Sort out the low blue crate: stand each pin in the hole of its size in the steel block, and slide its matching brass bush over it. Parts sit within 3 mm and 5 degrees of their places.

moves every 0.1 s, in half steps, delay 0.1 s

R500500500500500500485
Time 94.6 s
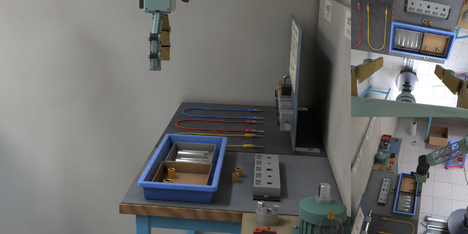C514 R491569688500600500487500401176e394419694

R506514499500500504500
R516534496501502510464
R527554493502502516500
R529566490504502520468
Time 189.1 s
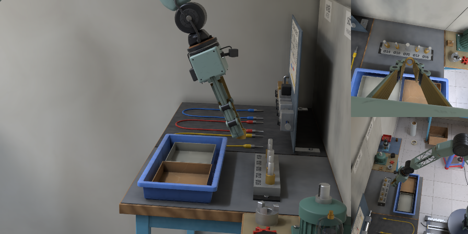C514 R550609657540591492484498401028e433449678

R595512500503502496500
R561528501
R524538501500500496500
R504528500
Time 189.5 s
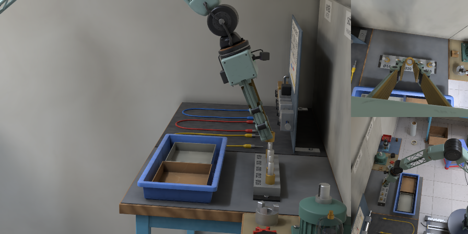C514 R569612657538592493483500401028e444461678

R498514500
hold
hold
R500502500
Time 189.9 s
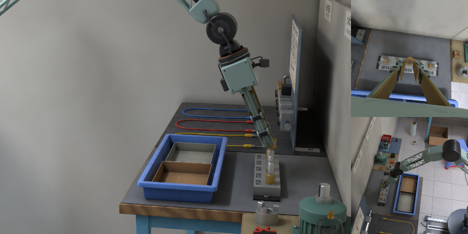C514 R569616657540591493484500401028e446463678

hold
hold
hold
R500506500
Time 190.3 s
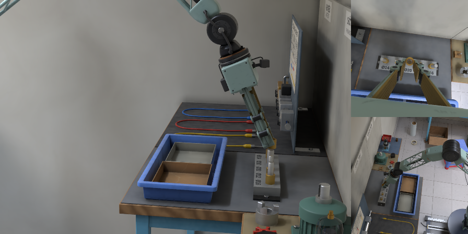C514 R569616657540591493484500401028e446463678

R500514500
R500518500
R498518500
R500522500
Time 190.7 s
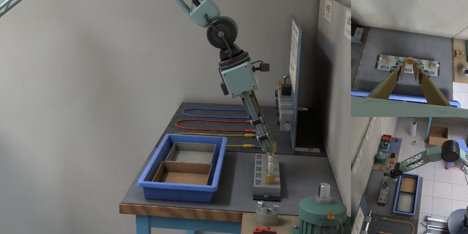C514 R569619657540591493484500401028e447465678

R500528500
R500530500
R500530500
R500530500
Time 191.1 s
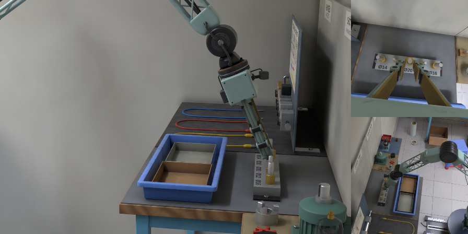C514 R569625657540592493484500401028e449468677

R500530500
R500526500
R500524500
R500514500
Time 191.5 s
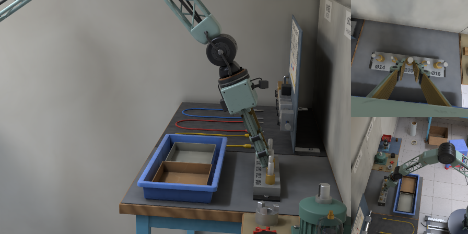C514 R569632657540592493484500401028e452472677

hold
hold
hold
R500500500500500500510
R500500500500500500508
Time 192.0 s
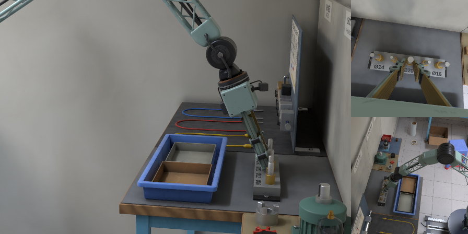C514 R569633657540591493484500401028e453473677

hold
hold
hold
hold
R500470500
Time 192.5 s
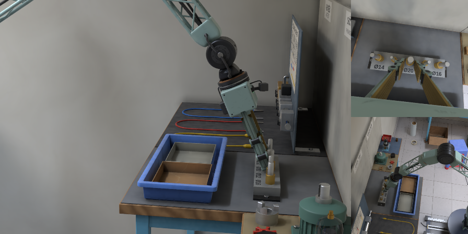C514 R569633657540591493484500401036e453473677

R498440500
R492412501
R486410502500500502506
R461416507
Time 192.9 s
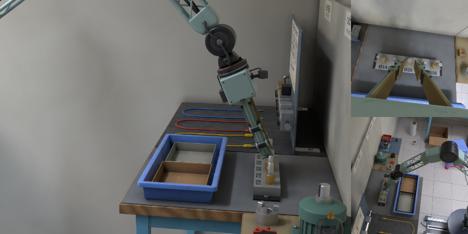C514 R569621657540591493484500401036e447465677

R435432512500500502511
R417450516
R407464518500500502510
R404468520
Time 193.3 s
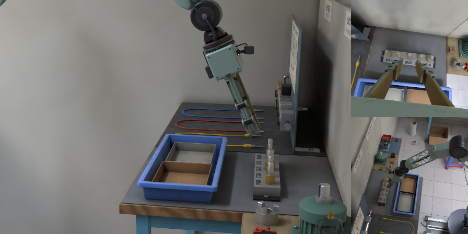C514 R556606659541591493484500401049e434450680

R406470520
R421476516
R443484509
R470494506
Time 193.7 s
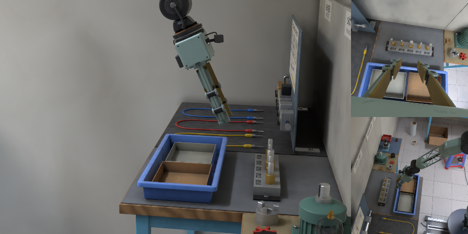C514 R536599663542591493484500401060e420437682

hold
R500502500
hold
hold
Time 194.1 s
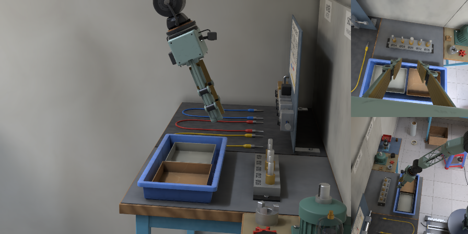C514 R532598663540591493484500401060e418435682

hold
hold
hold
hold
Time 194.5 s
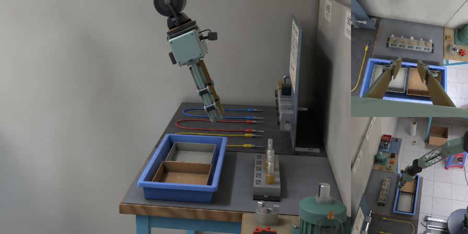C514 R532598663539592493484500401060e418435682

hold
hold
hold
hold
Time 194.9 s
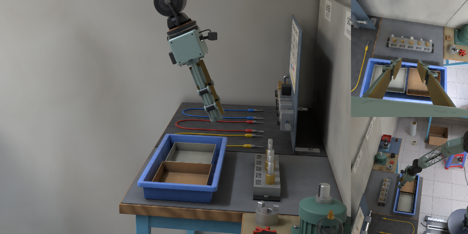C514 R532598663539592493484500401060e418435682

hold
hold
hold
hold
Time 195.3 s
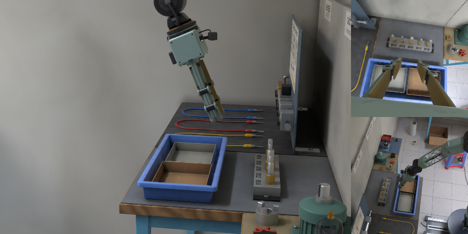C514 R532598663539592493484500401060e418435682

done
